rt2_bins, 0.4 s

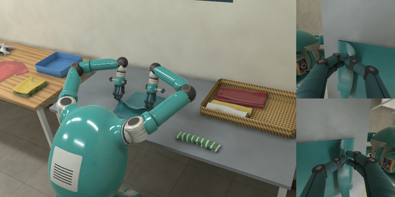R 421 -108 95, -43 1 -90, -90 -1 43, 0, tips 0 -6 143, 12 8 145, -12 8 145. L 422 124 94, -43 -1 -91, 91 1 -43, 0, tips 0 4 142, 12 -1 142, -12 -9 146. Base. Camera -798 -915 1153, 69 46 -56, 50 -86 -10

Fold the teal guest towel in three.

0 143 128 107 128 144 128 255 128 128 128 128 128 128 128 128 128 142 127 107 127 145 128 255 128 128 128 128 128 128 128 128 128 128 128 128
